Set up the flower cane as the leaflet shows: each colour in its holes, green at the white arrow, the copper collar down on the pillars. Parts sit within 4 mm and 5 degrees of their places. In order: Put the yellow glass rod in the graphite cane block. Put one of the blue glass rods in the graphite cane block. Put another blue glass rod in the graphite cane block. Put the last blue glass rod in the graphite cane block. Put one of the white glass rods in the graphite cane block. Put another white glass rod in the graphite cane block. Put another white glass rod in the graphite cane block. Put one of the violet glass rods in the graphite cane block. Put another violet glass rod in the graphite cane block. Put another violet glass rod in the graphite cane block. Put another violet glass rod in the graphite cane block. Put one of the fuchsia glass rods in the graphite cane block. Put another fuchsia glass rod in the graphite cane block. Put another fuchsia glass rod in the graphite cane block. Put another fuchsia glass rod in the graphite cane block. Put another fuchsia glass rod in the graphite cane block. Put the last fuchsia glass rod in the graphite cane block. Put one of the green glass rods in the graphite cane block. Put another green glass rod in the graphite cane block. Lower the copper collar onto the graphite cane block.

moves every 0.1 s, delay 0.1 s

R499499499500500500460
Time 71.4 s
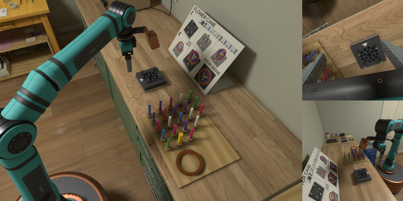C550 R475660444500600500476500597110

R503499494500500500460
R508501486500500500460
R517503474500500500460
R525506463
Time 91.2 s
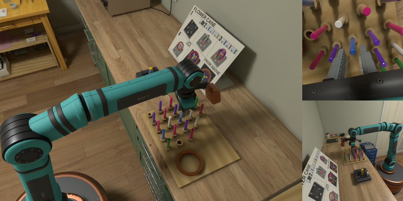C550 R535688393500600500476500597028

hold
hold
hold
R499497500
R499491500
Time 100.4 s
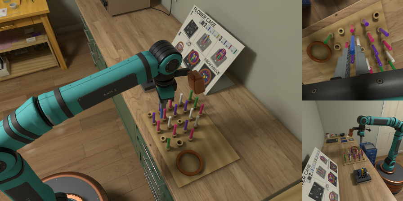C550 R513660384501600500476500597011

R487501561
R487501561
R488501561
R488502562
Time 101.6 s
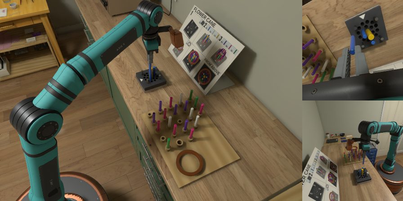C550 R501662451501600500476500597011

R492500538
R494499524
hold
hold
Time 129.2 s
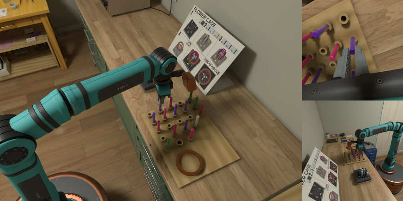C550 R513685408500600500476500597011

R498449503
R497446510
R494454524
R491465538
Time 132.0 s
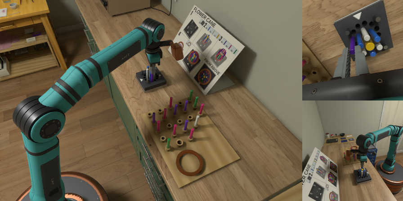C550 R504683454500600500475500597011

hold
hold
R499498499500500500517
hold
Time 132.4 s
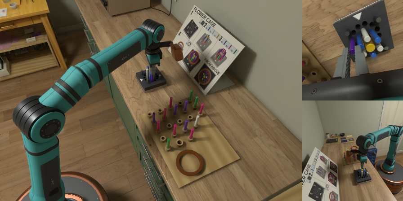C550 R504684454500600500476500597011

hold
hold
R500496497
R501492496
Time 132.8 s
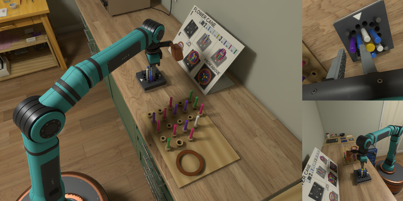C550 R504684454500600500476500597028

R505489488
R511490477
R517493465
R522495456
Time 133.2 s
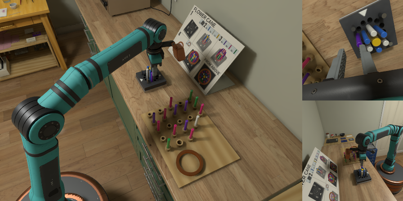C550 R506681449500600500476500597028

R525497452
R526497449
R526499448
R525499449
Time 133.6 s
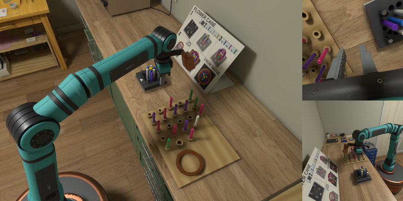C550 R515680432500600501476499597028

R525499449
R525501449
R524504452
R521508458
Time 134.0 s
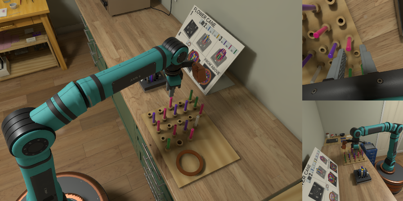C550 R525681414500600501476499597028

R515512469
R509516481
R504514490
R501509496
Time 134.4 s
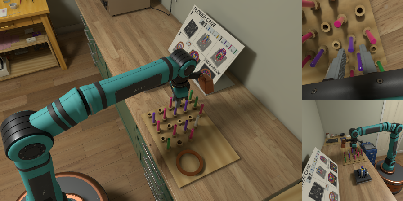C550 R530686404500600500476499597028

hold
hold
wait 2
R499499499500500500472
hold
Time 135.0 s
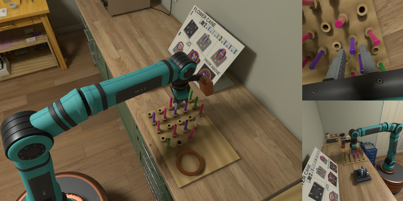C550 R531688403500600500476500597028

hold
hold
R499497499
R499491499
R499483499
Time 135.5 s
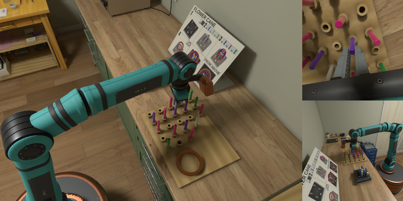C550 R531688403500600500476500597011

R500469499
R499457500
R498447504
R495445510
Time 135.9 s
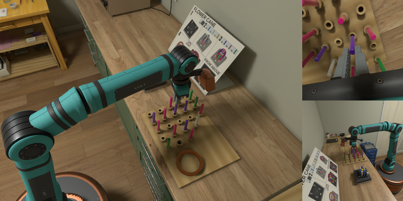C550 R531681403500600500476500597011

R490454525
R485467538
R481483550
R479493554
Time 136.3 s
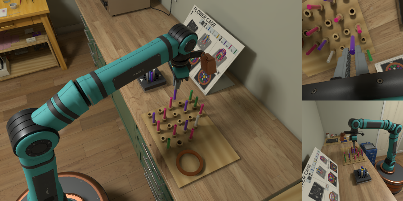C550 R528662411500600500476500597011

R479500556
R479502556
R479501556
R479502556
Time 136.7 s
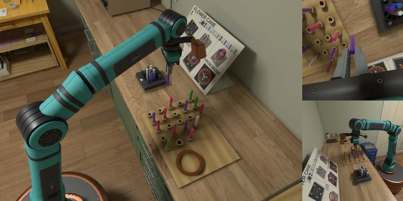C550 R521661431500600500476501597011

R479501554
R480502551
R483501541
R488500529
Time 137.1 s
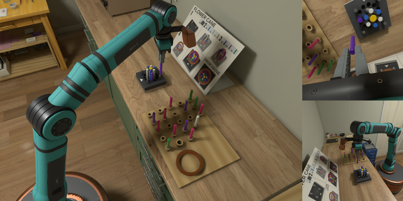C550 R513662451500600500476500597011

R493499515
hold
hold
hold
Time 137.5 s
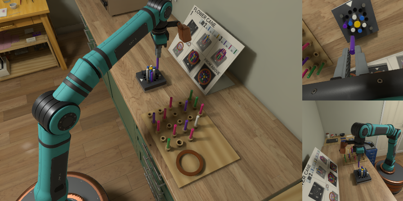C550 R510662459500600500476500597011

R499510499
R499522499
R499534499
R499537498
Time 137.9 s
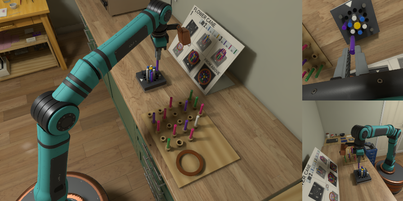C550 R510666459500600500476500597011

R499533498
R499524499
R499515499
R499511499
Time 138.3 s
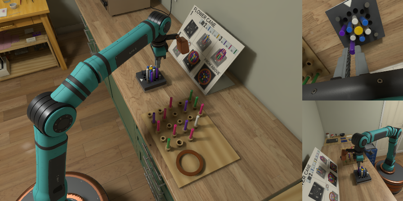C550 R510679459500600500476500597011

R499511498
R499510499
R499507499
R499503499
